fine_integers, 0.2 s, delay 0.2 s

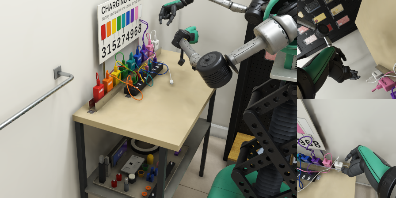R 651 -290 178, 5 58 -82, 99 -11 -1, 13, tips 15 27 125, 15 67 125, 6 43 74, -10 40 66, -21 39 60. L 493 -122 176, 67 -70 -26, 73 68 5, 11, tips 17 -29 106, 17 -65 108, 7 -44 74, -10 -40 66, -21 -39 59. Base. Camera 28 1398 744, 33 -80 -50, -92 -40 4
65107,-29036,17759,-19769,-17701,-6170,1319,1480,2683,12467,1526,6670,12547,638,4334,7380,-960,4022,6588,-2110,3902,5969,49286,-12150,17586,7755,16945,-5264,1060,1741,-2873,10605,1741,-6504,10811,656,-4362,7386,-972,-4019,6597,-2126,-3859,5928,0,0,0

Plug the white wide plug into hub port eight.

65119,-29045,17741,-19771,-17700,-6167,5765,1470,-743,12422,1459,10231,12418,636,4357,7320,-963,4029,6589,-2088,3894,5973,49290,-12148,17583,7756,16946,-5265,1042,1738,-2797,10641,1727,-6492,10800,654,-4339,7351,-978,-4017,6610,-2054,-3879,5887,-1,-4,-1
